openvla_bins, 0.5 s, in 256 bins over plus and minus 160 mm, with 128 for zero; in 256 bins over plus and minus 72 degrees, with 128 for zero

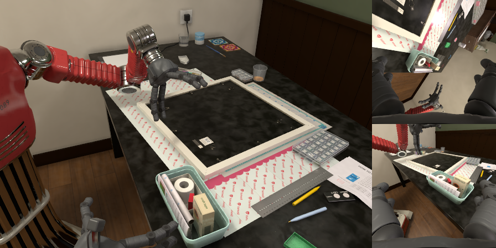R -111 191 601, 31 -32 90, 95 18 -26, 126, tips 18 -93 134, 18 93 135, -18 93 135, -18 -93 135. L -16 -57 879, 51 86 -10, 66 -46 -60, 126, tips 18 94 133, 18 -94 134, -18 -94 134, -18 94 133. Camera 662, 1 -82 -57

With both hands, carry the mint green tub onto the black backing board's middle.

146 152 139 128 124 125 255 128 130 129 128 127 128 128 127 128 128 129 128 124 199 106 137 75 154 255 128 126 129 128 132 131 128 132 131 128 124 131
